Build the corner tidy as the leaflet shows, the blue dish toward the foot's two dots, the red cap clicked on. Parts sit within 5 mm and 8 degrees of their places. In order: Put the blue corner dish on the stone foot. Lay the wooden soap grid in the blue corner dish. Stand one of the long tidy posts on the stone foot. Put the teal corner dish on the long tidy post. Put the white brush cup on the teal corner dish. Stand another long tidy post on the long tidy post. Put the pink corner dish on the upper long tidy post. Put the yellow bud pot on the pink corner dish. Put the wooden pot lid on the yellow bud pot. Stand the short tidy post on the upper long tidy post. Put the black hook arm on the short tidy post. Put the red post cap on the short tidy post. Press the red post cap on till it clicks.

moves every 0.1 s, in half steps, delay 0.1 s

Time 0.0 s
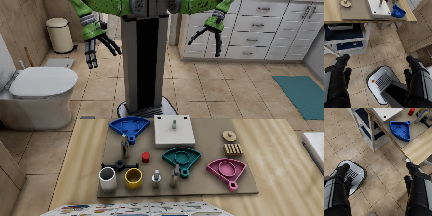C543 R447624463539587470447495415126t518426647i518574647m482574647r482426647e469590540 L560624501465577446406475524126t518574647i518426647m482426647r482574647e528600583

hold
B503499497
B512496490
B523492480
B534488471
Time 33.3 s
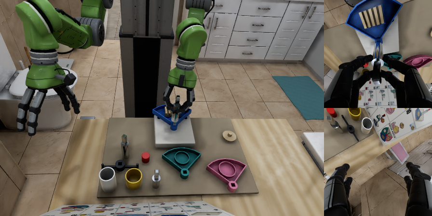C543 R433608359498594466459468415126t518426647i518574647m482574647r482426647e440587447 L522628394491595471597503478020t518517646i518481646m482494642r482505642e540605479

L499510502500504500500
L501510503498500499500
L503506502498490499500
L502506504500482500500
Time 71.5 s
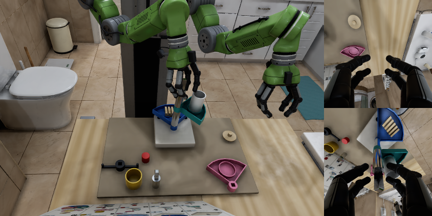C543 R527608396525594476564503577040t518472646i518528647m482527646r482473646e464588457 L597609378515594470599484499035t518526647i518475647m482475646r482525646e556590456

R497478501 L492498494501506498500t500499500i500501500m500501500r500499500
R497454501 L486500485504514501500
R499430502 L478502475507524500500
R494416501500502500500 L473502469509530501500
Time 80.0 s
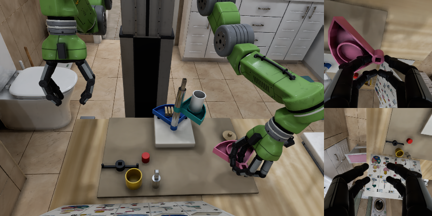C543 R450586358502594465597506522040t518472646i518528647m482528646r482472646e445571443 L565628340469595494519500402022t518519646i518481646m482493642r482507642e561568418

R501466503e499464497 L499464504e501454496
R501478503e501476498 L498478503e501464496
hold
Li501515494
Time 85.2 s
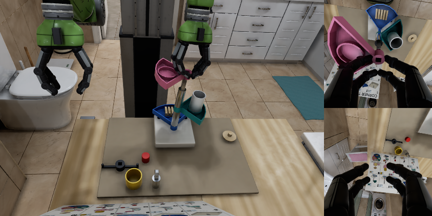C543 R450580358502594466597506522040t518472646i518528647m482528646r482472646e445566443 L527590393498596471598508517022t518520646i518482646m482493642r482507642e539571476

L498508506i504515494
L499508502i504515494
L499508502i504515494
L499510502i504515494
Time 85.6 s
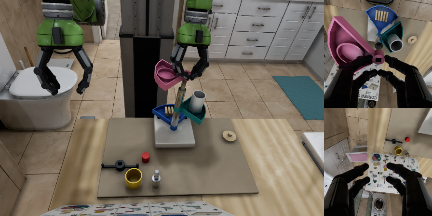C543 R450580358502594466597506522040t518472646i518528647m482528646r482472646e445566443 L526592394498596471598508517022t518520646i518482646m482493642r482507642e539572477

L499516502i504515494
L498524503i504515494
L498530503i504515494
L498532503i504515494
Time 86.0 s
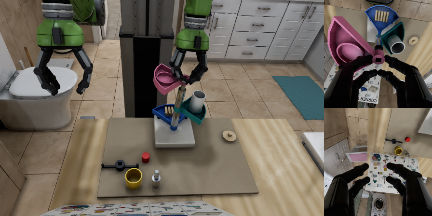C543 R450580358502594465597506522040t518472646i518528647m482528646r482472646e445566443 L526597394498596471598508517022t518520646i518482646m482493642r482507642e540574478

L499528502i504515494
L499522502i504515494
Li504515494
L501502503i504515494
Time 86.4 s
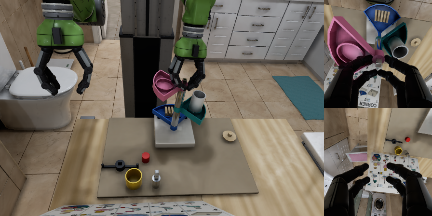C543 R450580358502594466597506522040t518472646i518528647m482528646r482472646e445566443 L526602394497596471598508517022t518520646i518482646m482493642r482507642e540577479

Li504515494
Li504515494
Lt500492498i503512496r500499500
Lt500497499i501505499
Lt500501500i500499500m500499500r500501500
Lt500501500i500499500
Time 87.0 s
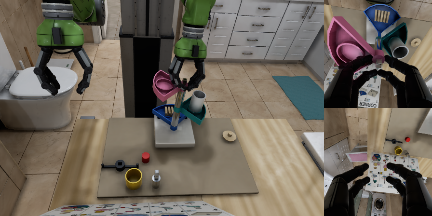C543 R450580358502594466597506522040t518472646i518528647m482528646r482472646e445566443 L526602394497596471598508517024t518521646i518480646m482492642r482508642e540577479

Lt500502500i500498500m500497500r500502500
Lt500502500i500498500m500497500r500503500
Lt500504500i500497500m500496501r500504501
Lt500502499r500503500
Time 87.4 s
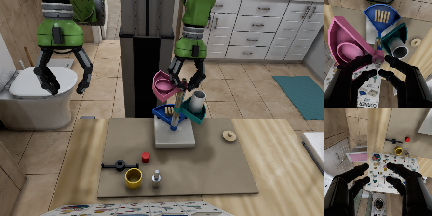C543 R450580358502594466597506522040t518472646i518528647m482528646r482472646e445566443 L526602394497596471598508517029t518523647i518478646m482490642r482510642e540577479

Lt500500499i500497499m500498500
Lt500499500
hold
Li500501500
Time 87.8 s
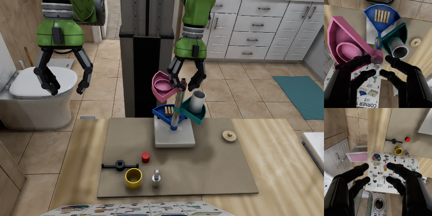C543 R450580358502594466597506522040t518472646i518528647m482528646r482472646e445566443 L526602394497596471598508517032t518523646i518475645m482488642r482512642e540577479

hold
hold
hold
hold
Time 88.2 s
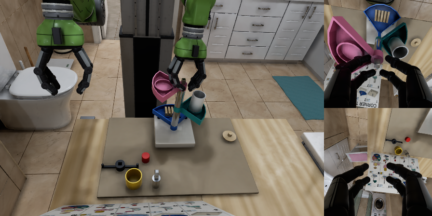C543 R450580358502594466597506522040t518472646i518528647m482528646r482472646e445566443 L526602394497596471598508517031t518523646i518477646m482488642r482512642e540577479

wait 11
R513512495500502500500t500494500i500506500m500507500r500493500 L501478503
R528528488501504498500t500488500i500512500m500512500r500488500 L502458501
R544544479501508498500i500512500m500512500r500488500 L520448492501500498500m500497501r500504501
R554558474501510498500 L542448481501498496500i500500501m500492503r500508503
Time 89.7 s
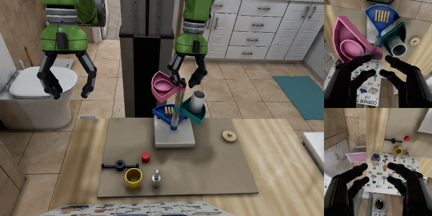C543 R454584356502594466598505520054t518464646i518534647m482535647r482465647e447568441 L526596393498596471598508517031t518523646i518477646m482488642r482512642e539573477

R561566472501512498500e514514490 L567464466499498494500t500501500m500491503r500509503e504488459
R564570471499514497500e525520488 L583484457499500494500m500492503r500508503e502498472
R564574471499514497500 L592498454499500494500m500495502r500506502
R561576472499512497500 L593502453497498493500i500499500m500496501
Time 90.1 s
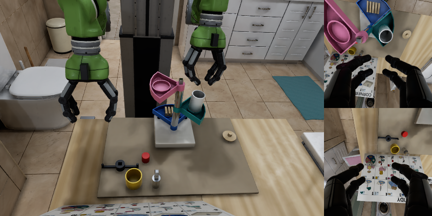C543 R469601349500595468599503510064t518460646i518540647m482540646r482460646e452572438 L544590384501596471598504518031t518524646i518476646m482478646r482522646e541570469

R558578472499512497500 L593506453497498493500
R554580474499512497500 L589510455497500493500
R552582477499512497500 L589516455496500492500
R548584480498512496500 L588522456496498492500
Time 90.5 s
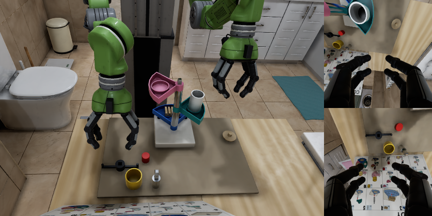C543 R479617343498595469600502502064t518460646i518540647m482540646r482460646e457574434 L561592375505595470598501518032t518524646i518476646m482476646r482523646e546571458

R539586483498512496500 L586530457496498492500r500501500
R531584487499512497500 L580540458496498492500
R520570492499510497500 L564550467497498493500
R509550497498506499500 L548552477497500493500
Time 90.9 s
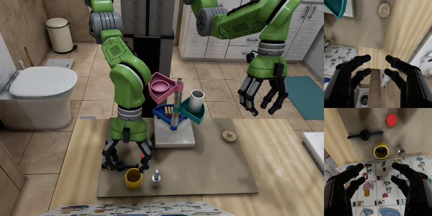C543 R487635339497595470600501493064t518460646i518540647m482540646r482460646e461575430 L580600365509595469598497519032t518524646i518476646m482476646r482524646e552573451

R502532501498504499500 L525544488496500495500
R501518503 L507532497
R498508503498502499500 L499516502
L498504503499500497500
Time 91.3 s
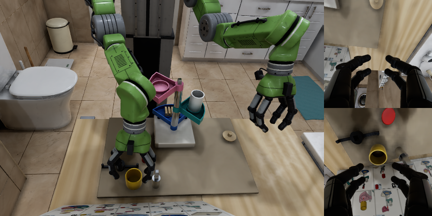C543 R489642339497595470600500490064t518460646i518540647m482540646r482460646e462576430 L585609362511594468598495519032t518524646i518476646m482476646r482524646e553576451

hold
hold
R499500502 L497500501
hold
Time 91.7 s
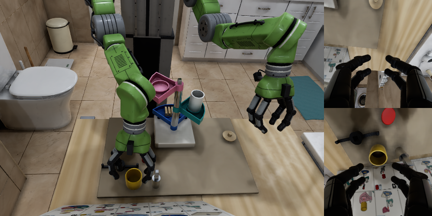C543 R488642339497595469599500490064t518460646i518540647m482540646r482460646e462576430 L585609362512594468598494519032t518524646i518476646m482476646r482524646e553577451

R498508503 Le502518494
R499522502
R499534502
R499536502
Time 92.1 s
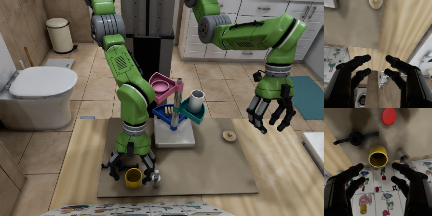C543 R489645339497595469599500490064t518460646i518540647m482540646r482460646e462576429 L585609362512594468598494520032t518524646i518476646m482476646r482524646e553578451

R498532503
R501522503
R499512502
hold
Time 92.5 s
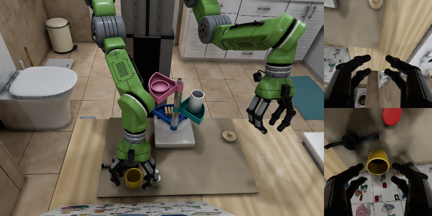C543 R489652339497595470599500490064t518460646i518540647m482540646r482460646e462577429 L585609362512594468598494519032t518524646i518476646m482476646r482524646e553578451

hold
hold
Rt500506500i500494500m500494500r500506500
Rt500511500i500489500m500489500r500511500
Rt500512500i500488500m500488500r500512500
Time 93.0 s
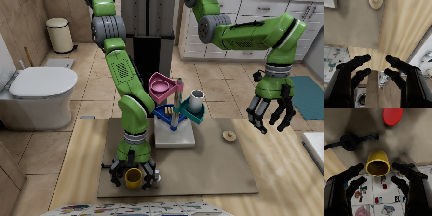C543 R489652339497595469599500490059t518463646i518538647m482538646r482462646e462577429 L585609362512594468598494519032t518524646i518476646m482476646r482524646e553578451

Rt500511500i500488500m500488500r500512500
Rt500502500i500495499m500496499r500504499
Rt500507498i500487497m500491498r500509498
Rt500513496i500479494m500486495r500514495
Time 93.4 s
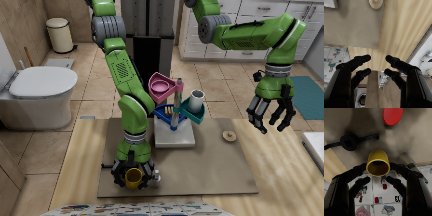C543 R489652339497595469599500490048t518469647i518532647m482526646r482474646e462577429 L585609362512594468598494519032t518524646i518476646m482476646r482524646e553578451

Ri500480494
R499490502t500517496i500477494m500487496r500513496
R498472503
R499450504499496497500t500517496i500477494
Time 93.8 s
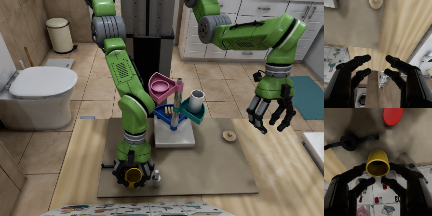C543 R489651339497595469599500490045t518470646i518531646m482512641r482488641e462577429 L585609362512594468598494519032t518524646i518476646m482476646r482524646e553578451

R498432506501492498500m500499500r500501500
R499418509500488500500
R501406513502486501500
R504400519503486499500
